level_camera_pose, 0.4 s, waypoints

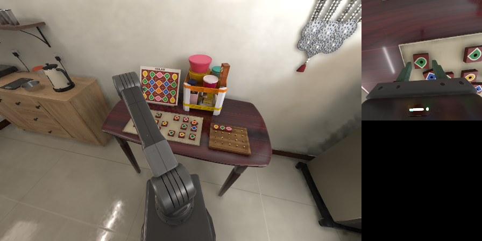R -324 691 797, 0 100 0, 96 0 -26, 54. Base. Camera 734, 0 71 70, 100 0 0
R419673449500600500596500474054 B500500500

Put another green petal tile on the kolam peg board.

R419676449
